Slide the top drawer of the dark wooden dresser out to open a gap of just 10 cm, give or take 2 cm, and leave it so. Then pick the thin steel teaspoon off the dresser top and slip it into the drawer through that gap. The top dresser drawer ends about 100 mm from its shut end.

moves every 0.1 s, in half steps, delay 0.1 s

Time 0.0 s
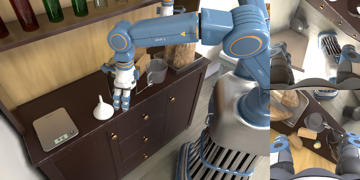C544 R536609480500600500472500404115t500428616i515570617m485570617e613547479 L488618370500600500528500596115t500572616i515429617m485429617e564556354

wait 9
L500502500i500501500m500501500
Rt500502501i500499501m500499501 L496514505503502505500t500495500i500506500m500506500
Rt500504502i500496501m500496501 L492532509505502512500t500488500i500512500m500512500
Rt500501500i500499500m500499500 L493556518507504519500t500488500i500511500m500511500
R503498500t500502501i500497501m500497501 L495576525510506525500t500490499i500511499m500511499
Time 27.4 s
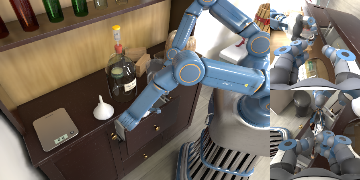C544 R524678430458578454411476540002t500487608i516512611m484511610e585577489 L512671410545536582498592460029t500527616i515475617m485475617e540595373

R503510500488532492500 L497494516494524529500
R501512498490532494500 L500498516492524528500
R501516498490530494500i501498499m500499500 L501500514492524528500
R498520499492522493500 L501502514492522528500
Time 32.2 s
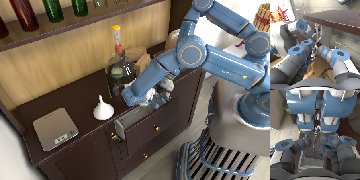C544 R524684430449577461429489570014t500481608i515519609m485517609e583586494 L517678422549564559449576461004t500517615i515491620m484490620e546589389

R521466515i500507500
R528454519
R531444522 L500502500496502502500
R532438524i500501500 L496508499492504503500
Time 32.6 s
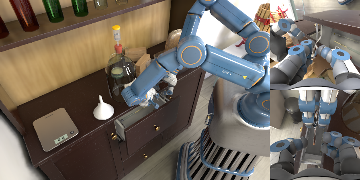C544 R529676434449577461430489570028t500474608i515525609m485525609e588579496 L517678422549564559449576460004t500517615i515491620m484490620e546589389

R527446521 L490516502486506507500
R518462513 L486524504480508512500
R509480508 L486530504475510513500
R503492503 L491536508474512512500
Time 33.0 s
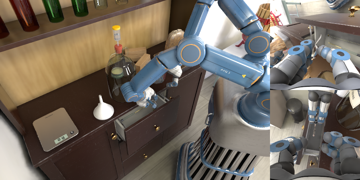C544 R534666438449577461430489570030t500473608i515526609m485526609e599567496 L515684422548575545441566453004t500517615i515491620m484490620e547592395

L501544511481510510500
L513548516489504507500
L521548518495502503500m502508496
L527548521
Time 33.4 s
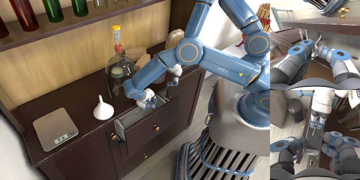C544 R534665438449577461429489570030t500473608i515526609m485526609e599567496 L516693425545582535435557450004t500517615i515491620m484490620e549596401

L529548522
L527548521
L524542518
L521534515
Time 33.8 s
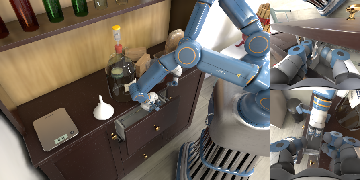C544 R534666438449577461429489570030t500473608i515526609m485526609e599567496 L522704430546582535435557450004t500517615i515491620m485490620e549602405

L513520509
hold
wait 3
Lt500497498i499505497m501505497
Lt500499499i500501499m500501499
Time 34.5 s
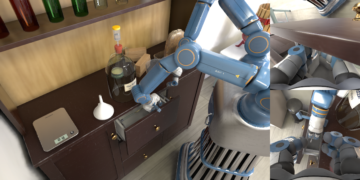C544 R534666438449577461429489570030t500473608i515526609m485526609e599567496 L524707431546582535435557450004t500517615i515491620m485490620e550604406

Lt500501500i500499499m500499498
Lt500501500i500498497m500496499
Lt500502500i500495499m500497498
Lt500503500i500496498m500495500
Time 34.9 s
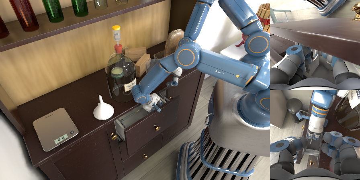C544 R534666438449577461429489570030t500473608i515526609m485526609e599567496 L524707431546582535435557450007t500519615i516490619m484488619e550604406

Lt500507500i500490499m500490500
Lm500492499
Lt500504501m500495499
Lt500500501i500495500
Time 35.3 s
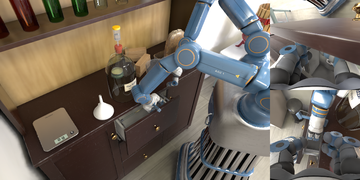C544 R534666438449577461429489570030t500473608i515526609m485526609e599567496 L524707431546582535435557450019t500524615i516483617m484481618e550604406

L498496499i500496501m500498500
L494486495
L486472488
L477458480
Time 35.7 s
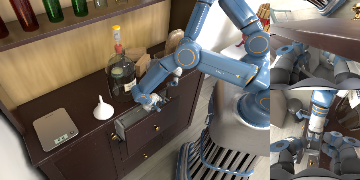C544 R534666438449577461429489570030t500473608i515526609m485526609e599567496 L523706431546582535435557450023t500524616i516478617m484478618e550604406

L471448478
L470444477
L471444475t500504500i500497500m500496500
L474442472t500508500i500492500m500491500
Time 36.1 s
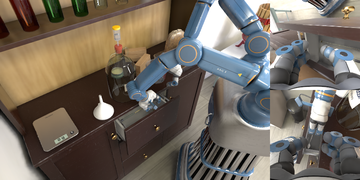C544 R534665438449577461429489570030t500473608i515526609m485526609e599567496 L517695426545582535435557450023t500524616i516478618m484478618e549598402

L477442465
L484444454
L492448451
L497460461
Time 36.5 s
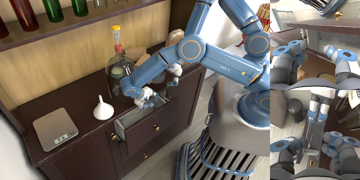C544 R534666438449577461429489570030t500473608i515526609m485526609e599567496 L512683418545582535435557450037t500531616i516471618m484471618e549591398

L498476475
L499488489
hold
hold
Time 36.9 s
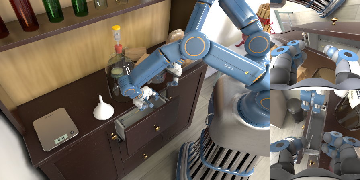C544 R534666438449577461429489570030t500473608i515526609m485526609e599567496 L511676412545582535435557450039t500532616i516470618m484469618e549586395

hold
hold
hold
hold
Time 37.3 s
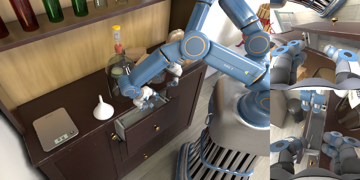C544 R534666438449577461429489570030t500473608i515526609m485526609e599567496 L512676412546582535435557450040t500532616i516470618m484469618e549586395

hold
hold
hold
hold
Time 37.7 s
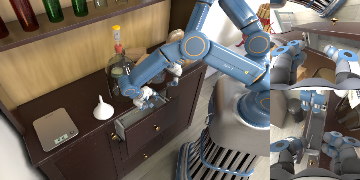C544 R534665438449577461429489570030t500473608i515526609m485526609e599567496 L512677412546582535435557450040t500532616i516470618m484469618e549586395

done
